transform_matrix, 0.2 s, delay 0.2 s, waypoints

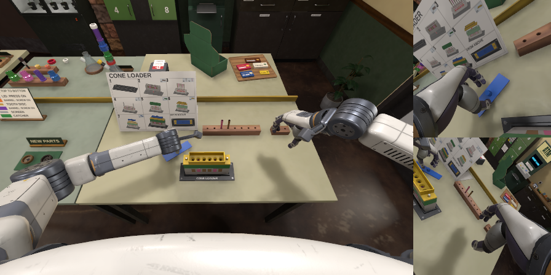R 469 -268 216, 0 0 -100, 90 43 0, 59, tips 15 10 124, 24 84 126, 6 84 126, -10 40 66, -22 39 59. L 534 137 47, 0 0 -100, -96 -28 0, 41, tips 15 -19 124, 23 -74 125, 6 -75 125, -10 -40 66, -21 -39 60. Base. Head 0 55. Camera 122 0 707, 57 0 -82, 0 -100 0
right matrix: -0.434 0.901 0.002 0.469 0.901 0.434 0.002 -0.268 0.001 0.003 -1.000 0.216; gripper: 0.059; thumb: 0.015 0.010 0.124; index: 0.024 0.084 0.126; middle: 0.006 0.084 0.126; ring: -0.010 0.040 0.066; little: -0.022 0.039 0.059
left matrix: 0.282 -0.959 -0.002 0.534 -0.959 -0.282 -0.002 0.137 0.001 0.002 -1.000 0.047; gripper: 0.041; thumb: 0.015 -0.019 0.124; index: 0.023 -0.074 0.125; middle: 0.006 -0.075 0.125; ring: -0.010 -0.040 0.066; little: -0.021 -0.039 0.060
base: 0.000 0.000 0.000
head: 0.002 0.961

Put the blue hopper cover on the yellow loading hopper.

right matrix: -0.425 0.905 0.002 0.469 0.905 0.425 0.000 -0.267 -0.001 0.002 -1.000 0.215; ring: -0.010 0.041 0.065; little: -0.021 0.039 0.058
left matrix: 0.276 -0.961 0.003 0.534 -0.961 -0.276 -0.004 0.137 0.005 -0.002 -1.000 0.034; thumb: 0.015 -0.018 0.125; index: 0.024 -0.075 0.126
head: 0.001 0.960
